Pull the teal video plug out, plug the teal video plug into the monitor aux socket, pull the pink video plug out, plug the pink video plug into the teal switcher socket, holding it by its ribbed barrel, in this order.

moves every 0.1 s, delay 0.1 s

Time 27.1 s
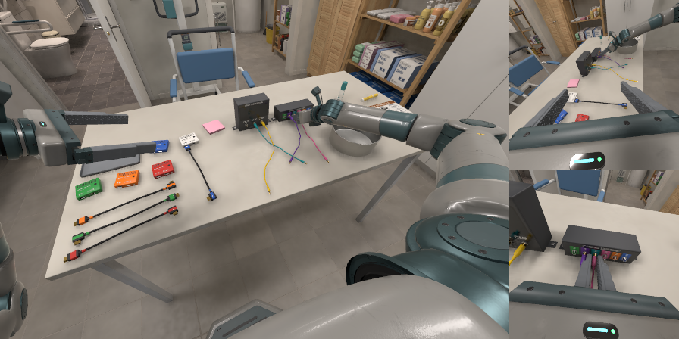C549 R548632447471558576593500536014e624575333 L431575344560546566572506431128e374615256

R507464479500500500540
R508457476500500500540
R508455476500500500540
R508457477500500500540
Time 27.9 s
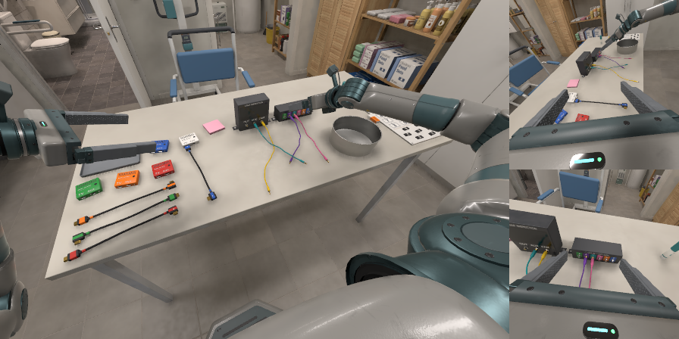C549 R553610436470558576593500536128e634565326 L431575344560545566572506431128e374615256

hold
hold
hold
hold
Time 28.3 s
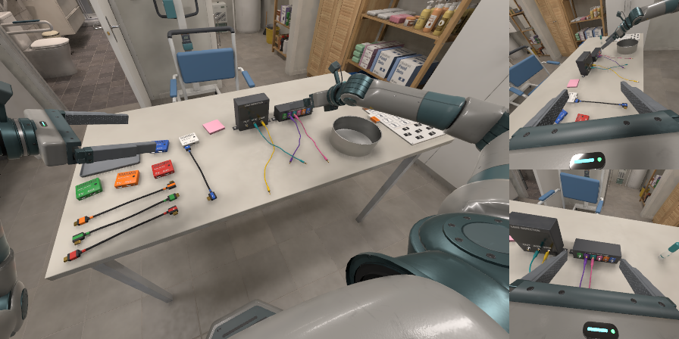C549 R553608435470559575593500537128e635563325 L431575344560546566572506431128e374615256

hold
hold
hold
hold
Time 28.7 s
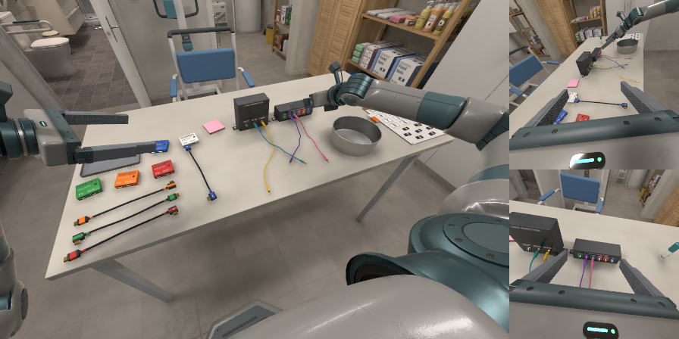C549 R553608435470558575593500537128e635563325 L431575344560546566572506431128e374615256

hold
hold
hold
hold
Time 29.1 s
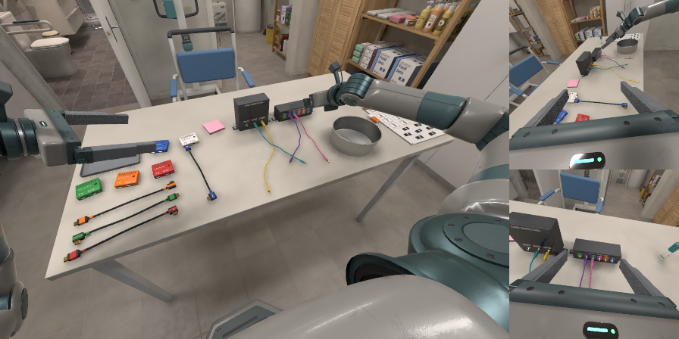C549 R553608435470558575593500537128e635563325 L431575344560546566572506431128e374615256

done
